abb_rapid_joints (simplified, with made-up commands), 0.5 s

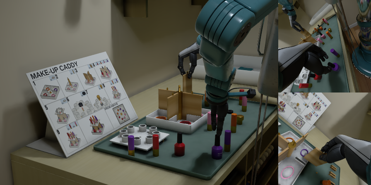R joints 71 32 -100 104 28 -69 91, 474 -103 170, 1 3 -100, 100 -1 1, 1, tips 15 39 125, 24 55 126, 6 56 125. L joints 36 76 -95 130 16 -23 26, 212 220 103, 0 0 -100, -50 87 0, 29, tips 15 -25 124, 24 -68 125, 6 -69 125. Torso joints 468. Base. Camera -208 1301 562, 52 -80 -28, -84 -54 -2
T_ROB_R: MoveAbsJ [71.4,31.9,-100.4,104.5,27.9,-69.1,90.9], v10, fine, tool0;
T_ROB_R: g_MoveTo 1.1;
T_ROB_R: Set_thumb [15.0,39.2,124.6];
T_ROB_R: Set_index [24.3,54.9,125.8];
T_ROB_R: Set_middle [6.0,55.8,125.4];
T_ROB_L: MoveAbsJ [36.0,76.0,-95.4,130.0,16.2,-22.9,26.1], v10, fine, tool0;
T_ROB_L: g_MoveTo 28.5;
T_ROB_L: Set_thumb [14.8,-25.1,124.1];
T_ROB_L: Set_index [24.1,-68.4,125.1];
T_ROB_L: Set_middle [6.0,-69.0,125.2];
Set_torso [468.4];
Set_base [0.0,0.0,0.0];

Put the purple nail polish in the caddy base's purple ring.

T_ROB_R: MoveAbsJ [68.8,24.8,-100.6,102.9,25.2,-73.4,95.0], v100, fine, tool0;
T_ROB_R: g_MoveTo 0.0;
T_ROB_R: Set_thumb [16.2,54.2,119.4];
T_ROB_R: Set_index [22.3,47.0,123.0];
T_ROB_R: Set_middle [5.7,50.3,122.6];
T_ROB_L: MoveAbsJ [35.9,76.0,-95.4,130.0,16.1,-22.8,26.1], v10, fine, tool0;
T_ROB_L: g_MoveTo 29.0;
T_ROB_L: Set_thumb [14.8,-24.8,124.2];
T_ROB_L: Set_index [24.1,-68.6,125.2];
T_ROB_L: Set_middle [5.9,-69.2,125.3];
